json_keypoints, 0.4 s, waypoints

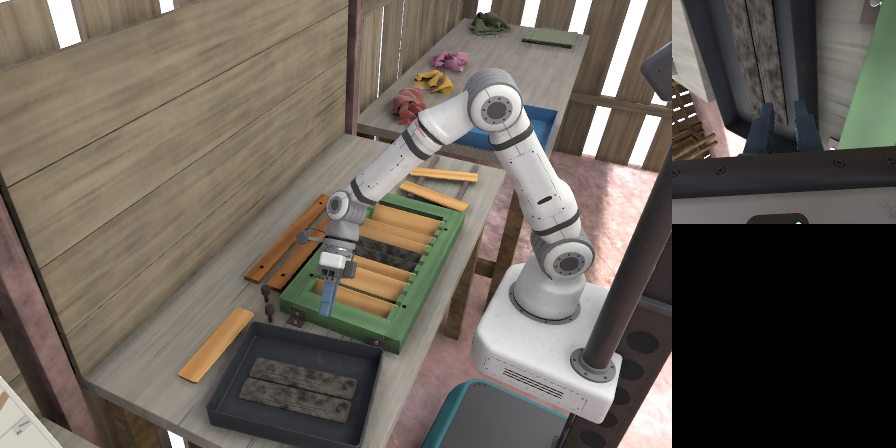R 450 366 905, -16 63 -76, 19 -74 -65, 19. Base. Camera 13 1078 1733, 41 -70 -58, -86 -52 2
{"arm": {"points": [469.0, 290.6, 995.9, 446.1, 380.4, 917.2, 453.4, 351.7, 892.0]}, "base": [0.0, 0.0, 0.000]}

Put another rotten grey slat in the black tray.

{"arm": {"points": [475.4, 142.5, 991.8, 457.3, 235.0, 915.1, 462.7, 206.5, 889.2]}}
